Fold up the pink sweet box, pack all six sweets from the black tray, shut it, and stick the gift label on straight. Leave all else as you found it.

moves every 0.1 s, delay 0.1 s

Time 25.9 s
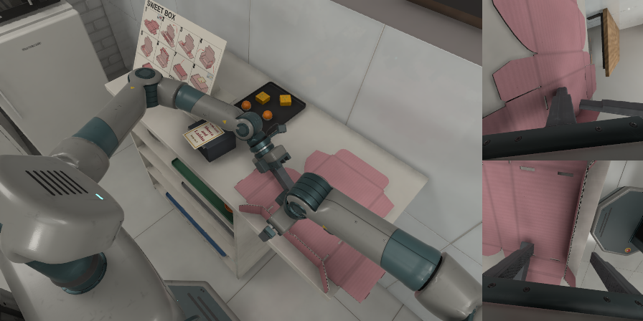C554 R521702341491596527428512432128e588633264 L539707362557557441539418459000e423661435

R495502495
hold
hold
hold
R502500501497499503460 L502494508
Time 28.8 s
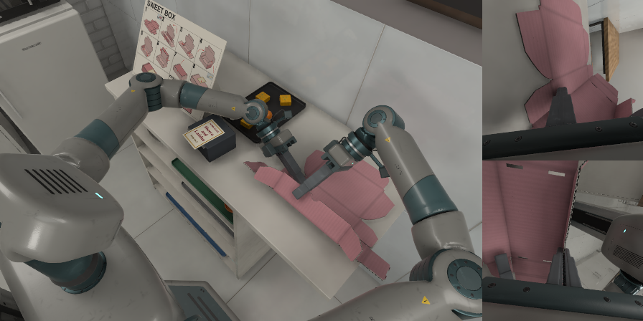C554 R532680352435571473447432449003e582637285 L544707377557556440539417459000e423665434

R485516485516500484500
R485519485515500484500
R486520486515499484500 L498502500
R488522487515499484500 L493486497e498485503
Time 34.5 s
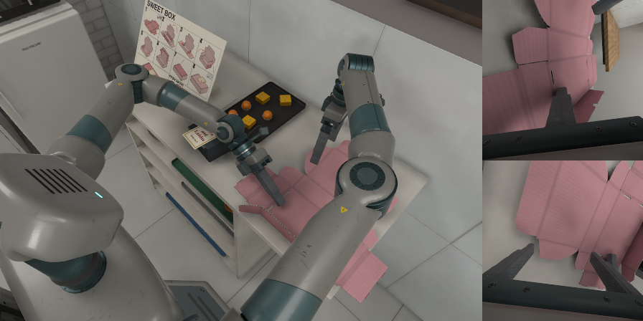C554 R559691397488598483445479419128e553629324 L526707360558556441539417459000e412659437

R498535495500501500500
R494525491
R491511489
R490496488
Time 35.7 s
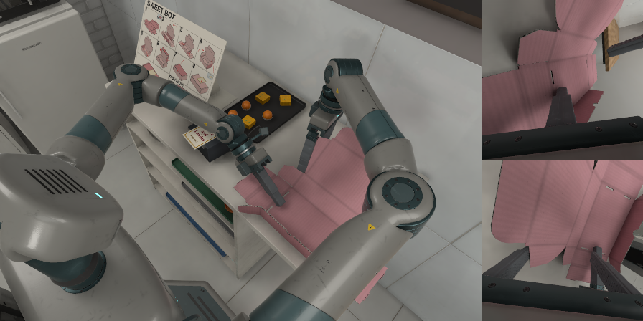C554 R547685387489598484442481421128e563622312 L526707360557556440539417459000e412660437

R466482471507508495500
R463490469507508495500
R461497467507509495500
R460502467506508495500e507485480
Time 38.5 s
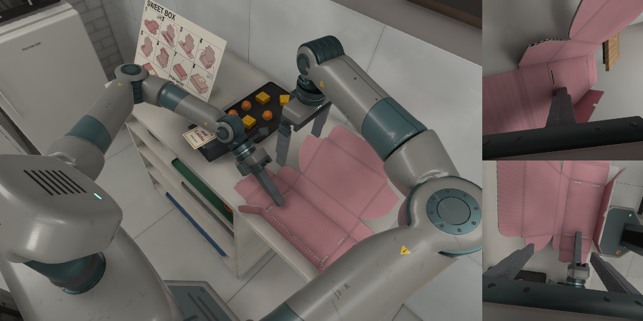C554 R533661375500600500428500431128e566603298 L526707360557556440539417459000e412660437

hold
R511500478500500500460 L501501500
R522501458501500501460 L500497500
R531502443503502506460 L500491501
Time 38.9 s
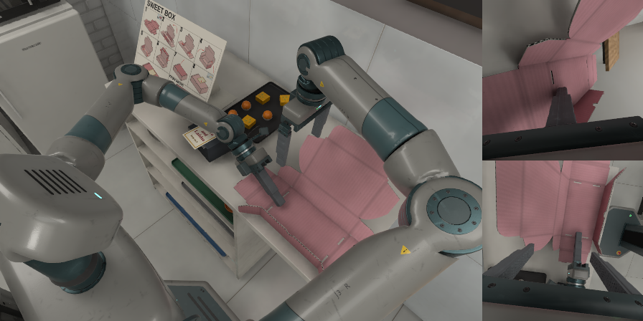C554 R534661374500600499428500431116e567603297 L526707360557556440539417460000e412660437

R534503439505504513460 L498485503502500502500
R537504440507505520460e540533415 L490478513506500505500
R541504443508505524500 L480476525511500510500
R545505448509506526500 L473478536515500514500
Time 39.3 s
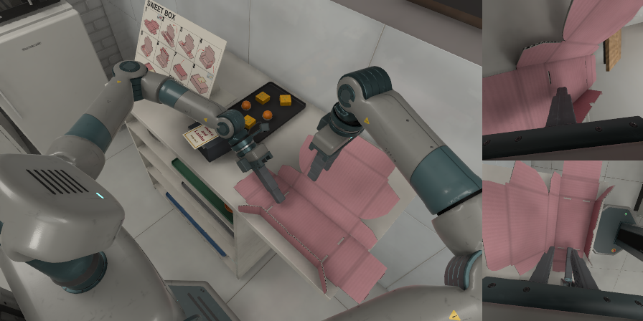C554 R545662355488599505426495433036e580609272 L525703362556559442541419458000e411656437

R549506451509506526500 L469484542516501515500e491458501
R551508454509506526500 L469490548512501512500e481469501
R552509456510506525500 L473494551508501508500e476484501
R552513460510506525500 L492501553
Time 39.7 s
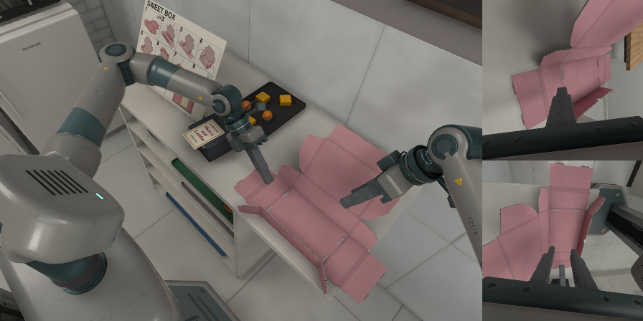C554 R562664338460590518425479437036e588625244 L516697375545576453552435445000e406642438

R553518468509506525500 L514506551
R549531484509506525500 L532512548
R544543501509506525500 L538513543
R538551515508506522500e503541524 L529510530
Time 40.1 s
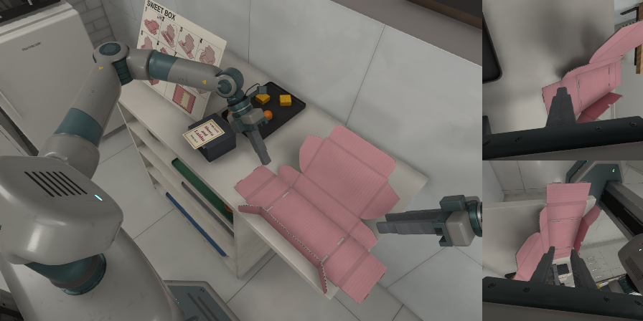C554 R580670327437571531430464439036e589639230 L518699393542579455554438443000e406643438

R531550521507505518500e503536535
R519536517e502524531 Le506497500
R508519509502502504500
hold
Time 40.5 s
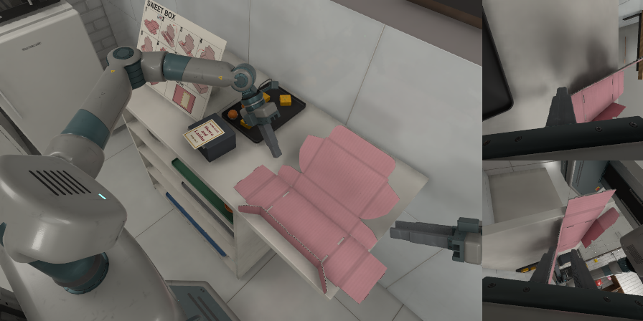C554 R592687332424551540436453439036e590652238 L525701400542579455554438443000e412646438

hold
hold
R499499501
hold
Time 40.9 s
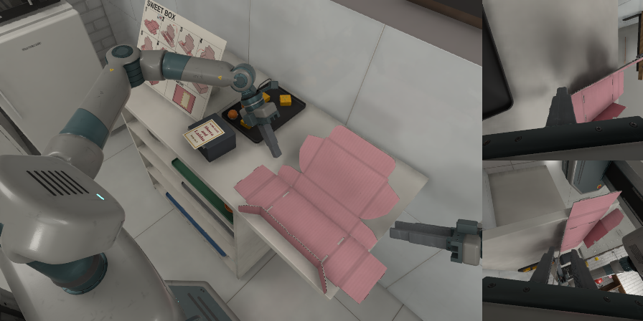C554 R593689333424551541436453439036e590653238 L525701400542579455554438443000e412644438

hold
R498498501 L499499500
R498497502
hold
L498499500
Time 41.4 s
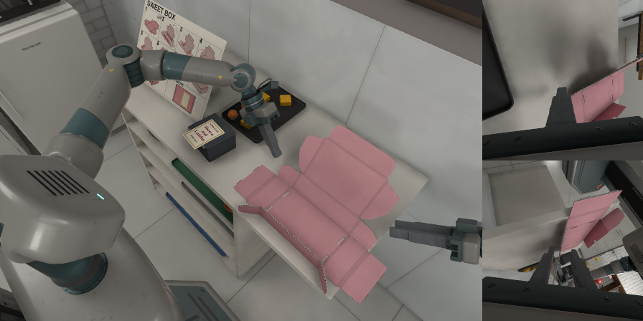C554 R592688333424551541436453439036e590652239 L525701400542579455554438443000e412644438

hold
hold
R484511508497500504500 L499499500
R469524516494500507500
R456532523494499506500
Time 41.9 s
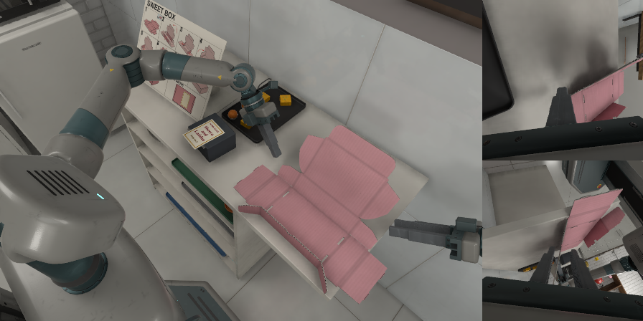C554 R592689334424550541436452440036e590653239 L525701400542579455554438443000e411644438

R453532523
R456526520499500501500
R464520515
R477511509
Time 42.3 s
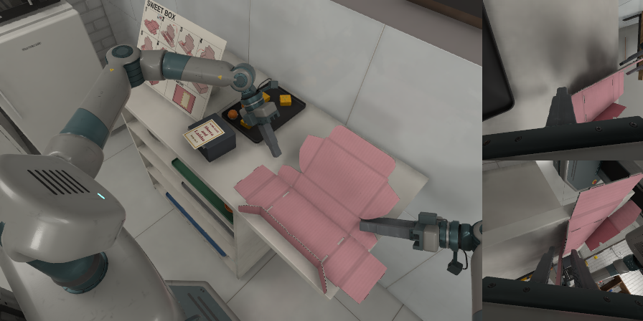C554 R577700342421548537439446442036e589659242 L525701401542579455554438443000e411644438

R489505504
hold
hold
hold
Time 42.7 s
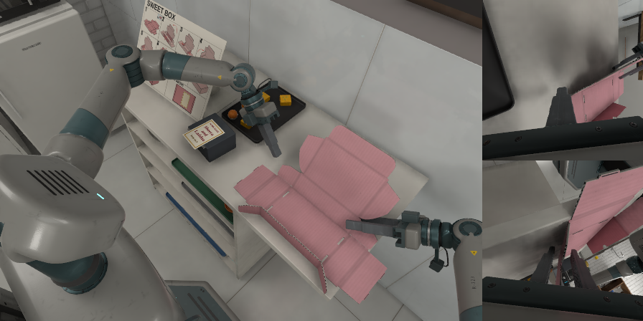C554 R571703344421548538439446442036e589661241 L525701401542579455554438443000e411644438

hold
hold
hold
R499500499
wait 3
R499499499500500500464
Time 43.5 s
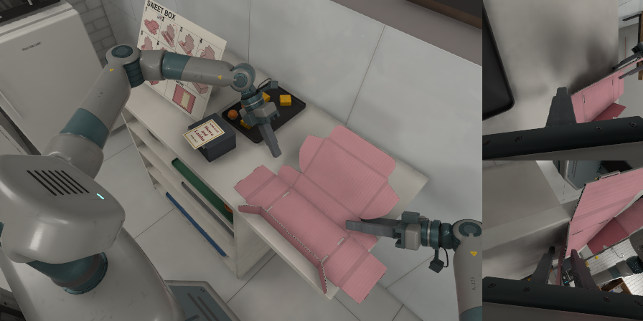C554 R571703344421548538439446442036e589661241 L525701401542579455554438443000e411644438

hold
hold
hold
hold
R498498499504500495500
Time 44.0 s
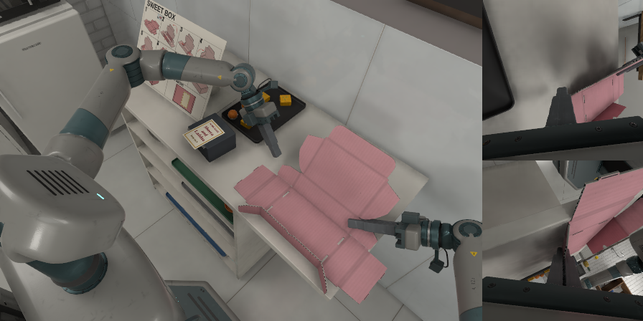C554 R571703344421548538439446442003e589661241 L525701401542579455554438443000e411644438

R497497498509500491500
R496496496512500487500e499495477
R496496496513500486500e499494477
R496496496513500486500e498495476
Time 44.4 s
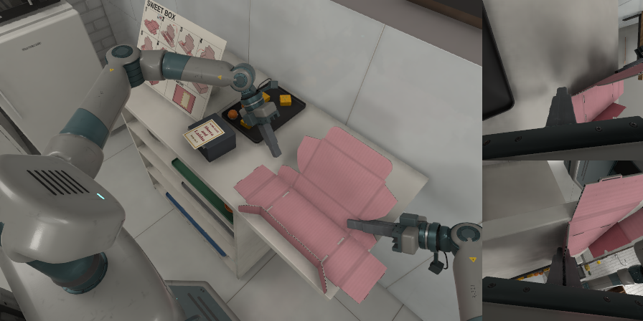C554 R571703343426552543434458438003e589660236 L525701401542579455554438443000e411644438

R496497496513500486500e497498476 L500500498
R496498496513500486500e497497477 L505504488
R495498496514499486500 L510509477
R495498495514499486500 L514512469
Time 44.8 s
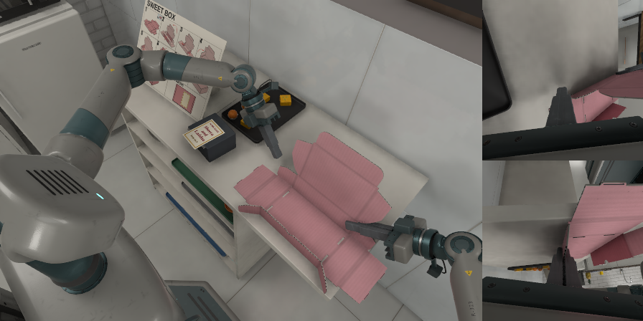C554 R569702342436557551429480433003e588659227 L526702399542579455554438443000e412644438

R496498495513499487500 L514513467
R496498497509500491500 L504509469502499498500
L493504472505499496500
L485500475508500493500
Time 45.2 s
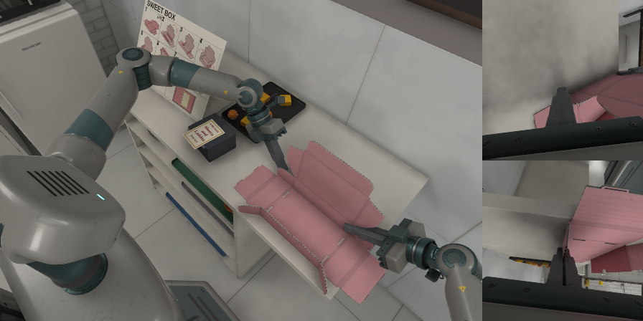C554 R568702341443557559428499431003e586658219 L530706388543579456554439442000e418646437

L483499476510500492500
L485499475513500494500
R500498500 L490499473515499496500
L496499472516498500500e528477494
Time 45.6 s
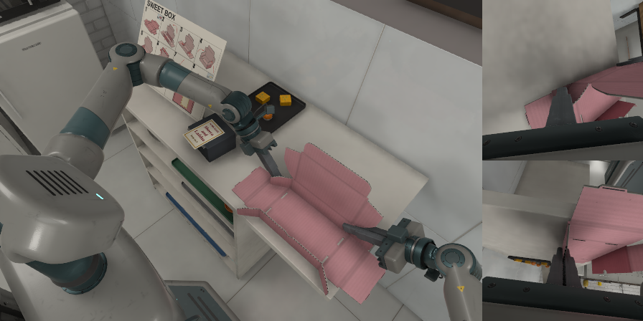C554 R568702341443558558428499430003e586658219 L525706380550580467550443435000e414642437

L501499472515498503500e541477490
R500499500 L507498474513497505500e549476486
L512499476510497506500
L517499479508497506500
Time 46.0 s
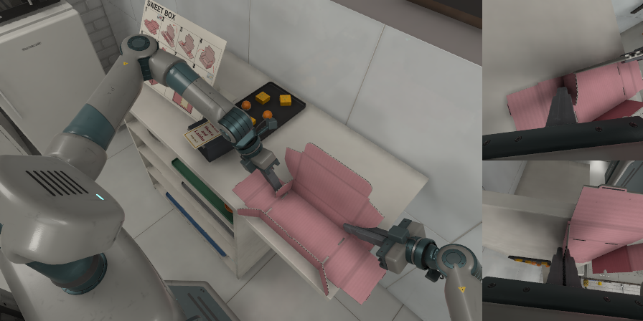C554 R568702341443557559428499431003e586658219 L526706371548586483553456428000e426635435

L520499483505498505500
L523499488503499503500
L524499493
L523499498
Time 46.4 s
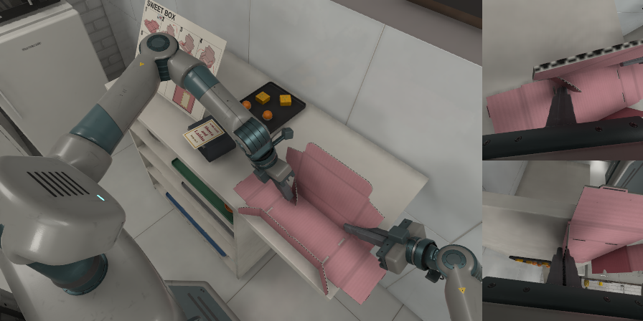C554 R569702341443557559428499431003e586658218 L533706365543590490557464426000e441630429

L520499502
L512499503
L505499502
hold
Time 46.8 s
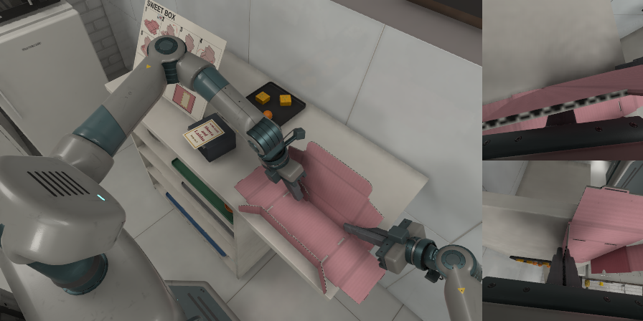C554 R569702341444557559427499432003e586658218 L539706365543590489557464426000e446631426

L497498498499500500500
L483496488495500504500
L467494478491500508500e491497504
L453494480488500510500e478499510
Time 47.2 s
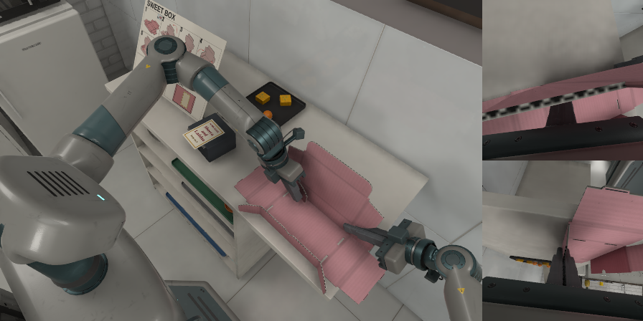C554 R568702341443557559427499431003e586658218 L537706363541590487558463428000e446631427

L447494490486500511500e466502515
L446496509485500512500
L448497525485501512500
L448499532485501512500
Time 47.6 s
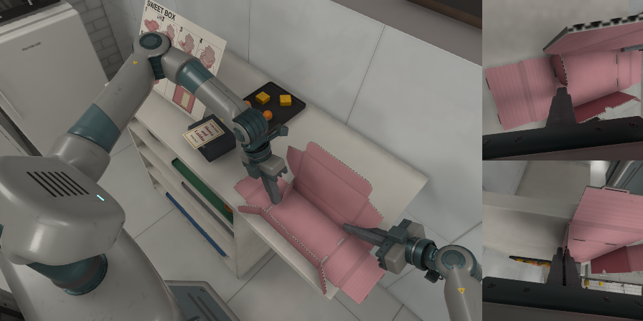C554 R568702341443557559428499431003e586658218 L520704362529592473563460434000e436631431

L447500529486500511500
L444500513490500508500
L444500496e457505507
L450500475e473498503
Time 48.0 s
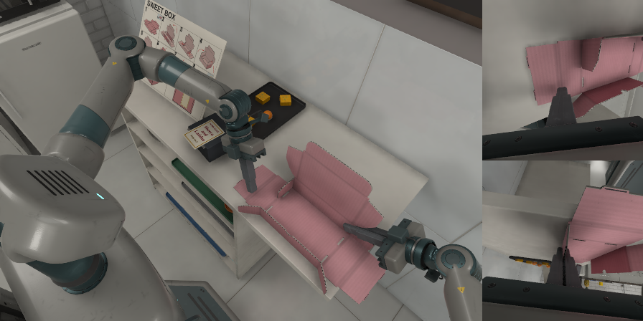C554 R568702341443557559428499431003e586658218 L500704369519589459568458440000e413637437

L459500460e489494501
L473500449e512494498
L488500446e530494496
L512502459e544498493
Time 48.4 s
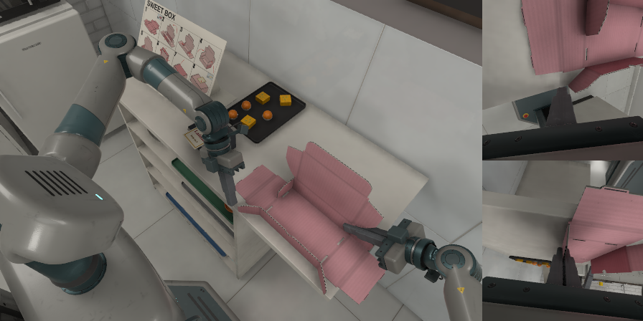C554 R568702341443557559427499431003e586658218 L489705356518589459568458440000e411635437

L530505476e545502492
L529504491
L516503497
L505500499
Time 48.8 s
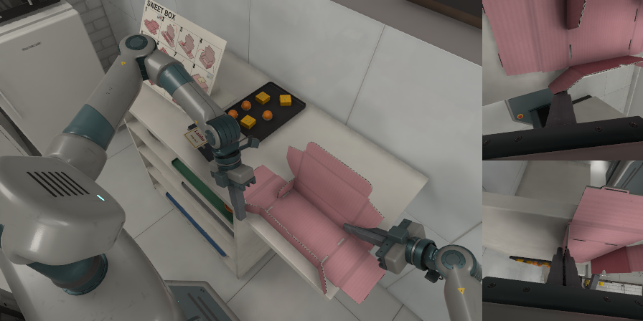C554 R568702341443557559427499431003e586658218 L497706348517589459568459439000e425634435

hold
hold
hold
hold
L500499511
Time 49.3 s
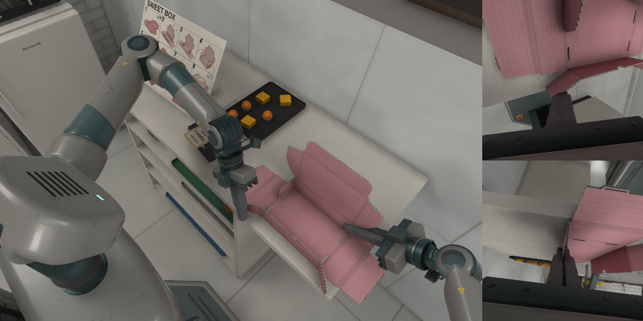C554 R568702341443557559427499431003e586658218 L498706348518589459568459440000e426635435

L502499523
L506499530
L508499529
L513499525
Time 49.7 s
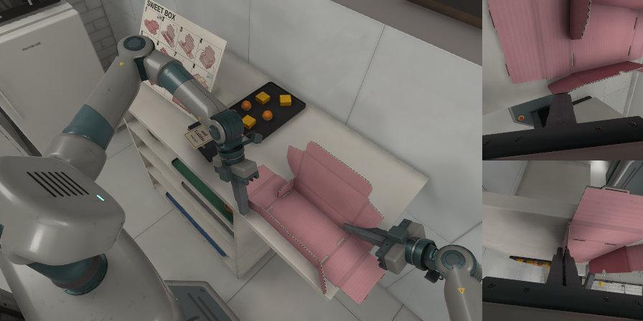C554 R568702341444557559427499431003e586658218 L499706354518589459568459440000e422636436

L517499522
L522498517e510499498
L525498512
L527498505
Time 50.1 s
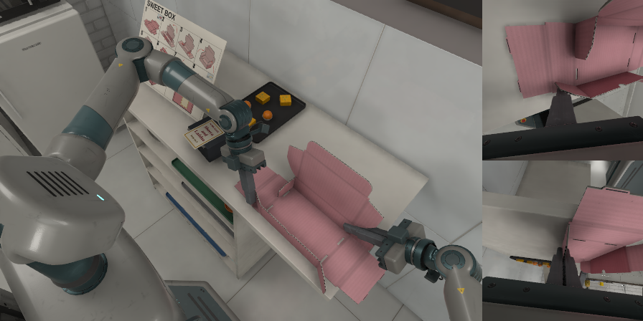C554 R568702341444557560427499432003e586658218 L505706362518589458568458440000e422637436

L528499499
L527499493
L525500488
L523502482
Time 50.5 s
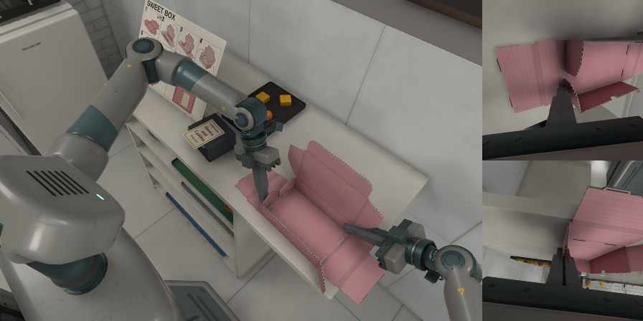C554 R568702341444557560427500432003e586658218 L514706362517589458568459439000e430637434

L520503477
L514503473e526499490
L507502471
L502501473
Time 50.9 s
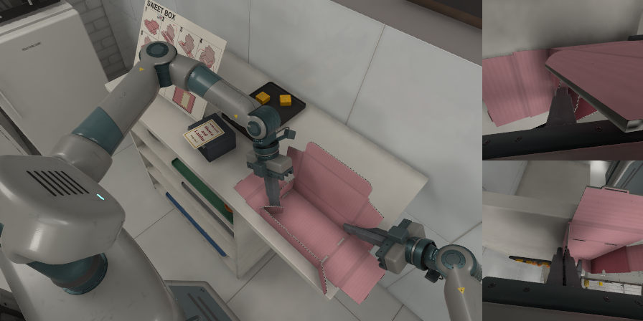C554 R568702341443557559428499431003e586658218 L522707355517589459568459439000e440637430

L499500478
L498500487
L498499493
L498499498
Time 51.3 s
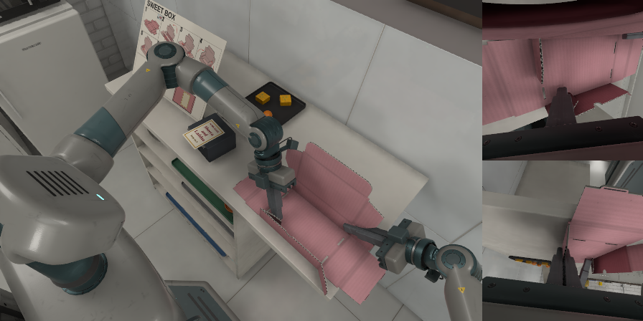C554 R568702341443557559428499431003e586658218 L522707347518589459568459439000e445636428

L498497501
L497490513
L495480526
L490470534
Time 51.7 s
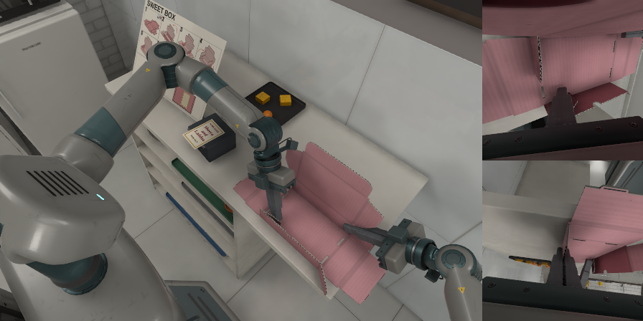C554 R568702341443557559428499431003e586658218 L522706348518589459568459440000e444636428

L484464532
L480461511503501499500e479473504
L478464488507501498500
L474475468510501497500
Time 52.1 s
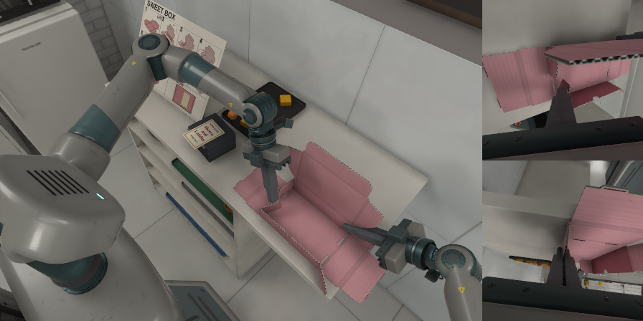C554 R568702341443557559428499431003e586658218 L518696358518589459568458439000e435631431

L472491460510500497500
L477514466510500497500
L487529477509501497500
L501529494506501498500e518505494
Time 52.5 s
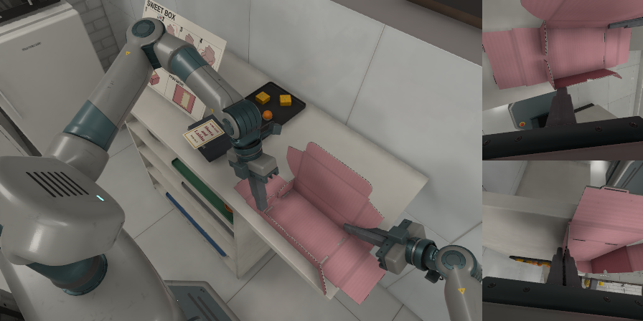C554 R568702341443557559427499431003e586658218 L510691346522593470566464434000e437619428

L510519506
L510508510501500499500
L503502506
L491496503
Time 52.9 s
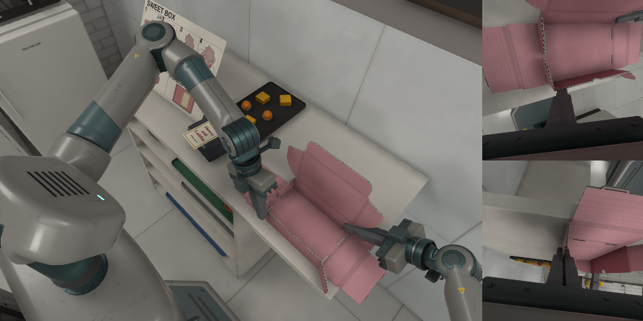C554 R568702341444557559427499431003e586658218 L512699346523594475565466432000e442621427

L480492504
L470490519
L463492535499500499500e442502520
L461493548
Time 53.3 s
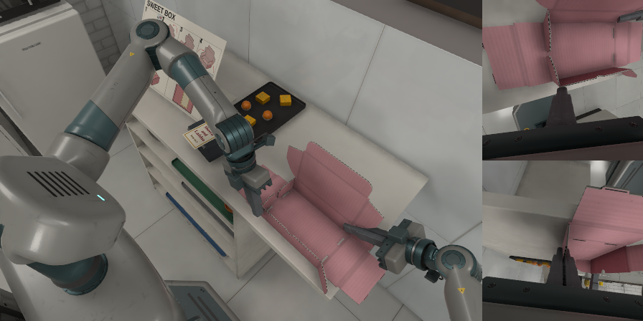C554 R568702341443557559427499431003e586658218 L505697350524594475565466432000e431621431

L462494554
L471497558499500500500
L482499561
L493502564e456515506
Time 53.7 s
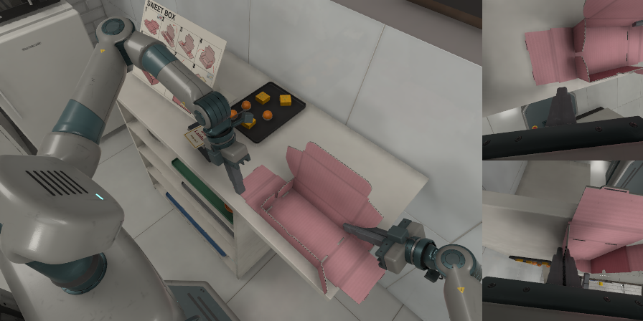C554 R568702341443557559428499431003e586658218 L495695366525593474564464432000e412624436

L500505563500500500500e467514504
L502518555500500499500e477517503
L502528543500500499500
L501525526
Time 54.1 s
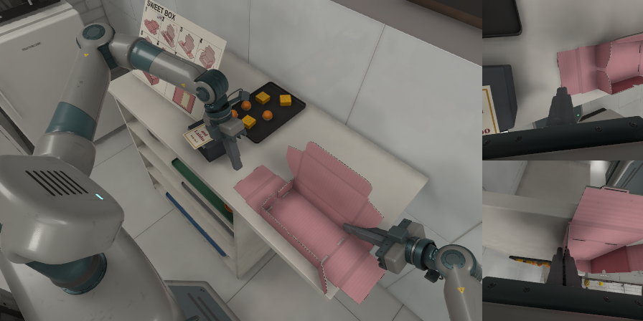C554 R568702341443557559427499431003e586658218 L494698387525593473564463433000e398629437

L501514512
hold
hold
hold
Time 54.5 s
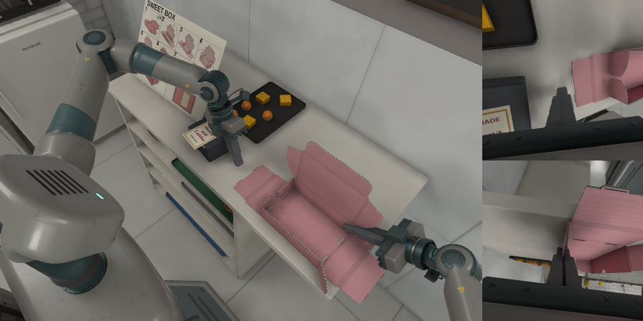C554 R568702341443557559427499431003e586658218 L494704394525593473564463433000e396633438

R500497499502500502500 L499500499499500499540
R500495498505500504500 L499501499499500499540
R501493498507500506500 L499501499499500499538
R501493498507500506500 L499501499499500498500
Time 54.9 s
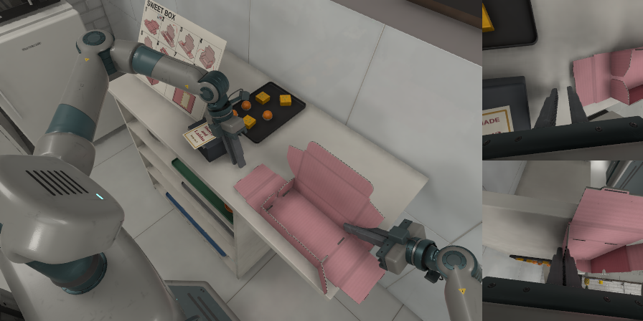C554 R568701341442555560427499431003e586659218 L494704394526593472564462433037e396634438

R501494498506500505500
R501494498505500504500 L500501498498500498500
L509500489498500498500
L518500480498500498500
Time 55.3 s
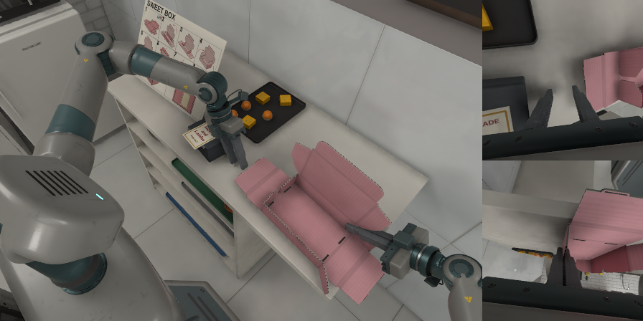C554 R569699340439547564427500431003e585661216 L495705394528592471563460433044e395635438

L519498478497500497500
L514496484496500497500
R497501501498499498500 L510493489495500495500
R493503504496500496500 L510491489494499494500
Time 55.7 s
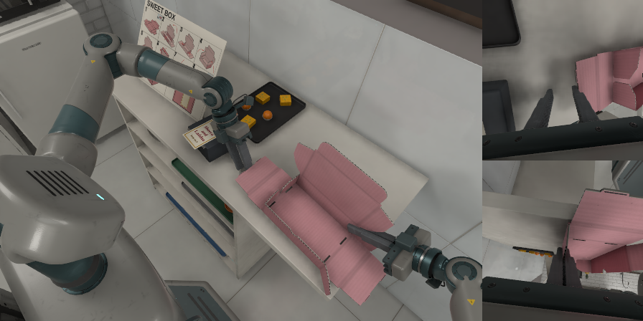C554 R570699339439547564427500431003e585661215 L500705388530590468562456435043e400636438

R491505505494499494500 L513489486494499494500e504501500
R493506504493499494500 L516486482493499493500
R495504503495500495500 L519487480492500491500
L520490478489500489500
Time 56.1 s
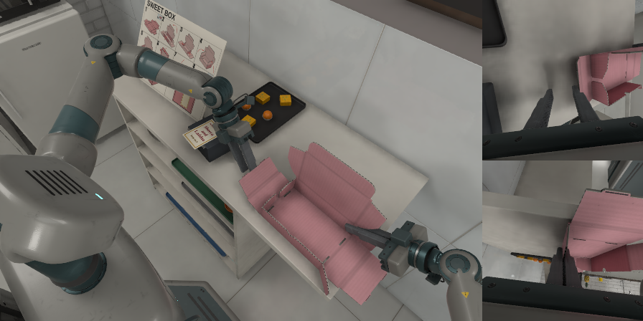C554 R569701341442556560428500431003e586659218 L505701383537584461558446439044e400637438

L520494477487500488500
L521496476486500487500
L522496477486500486500
L522495476487500487500
